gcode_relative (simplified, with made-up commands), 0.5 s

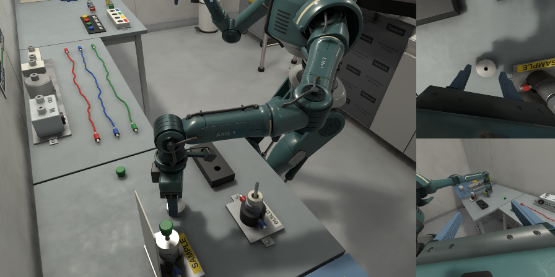R 403 -93 307, 11 98 -17, 99 -10 4, 110. L 482 550 41, 0 0 -100, 6 100 0, 62. Base. Camera 453 1041 650, -8 -76 -65, -100 8 2

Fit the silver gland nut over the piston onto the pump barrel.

T2 G91 G1 X0.4 Y0.6 Z-24.2
